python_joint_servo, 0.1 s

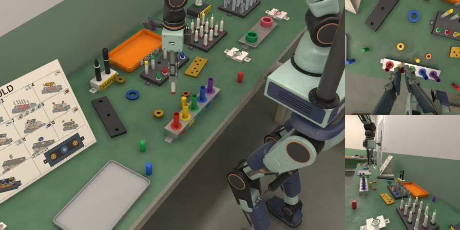R joints -41 22 12 107 -6 52 19, 323 355 196, 0 0 -100, 59 -81 0, 11. Torso joints 373. Base. Camera -388 1126 1051, 48 -52 -70, -73 -68 1
arm.servo_j([-0.715, 0.390, 0.203, 1.863, -0.101, 0.901, 0.332])
arm.gripper.move(0.011)
torso.move(0.373)
base.move(0.000, 0.000, 0.000)

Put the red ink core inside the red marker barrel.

arm.servo_j([-0.809, 0.396, 0.210, 1.865, -0.102, 0.892, 0.498])
arm.gripper.move(0.000)
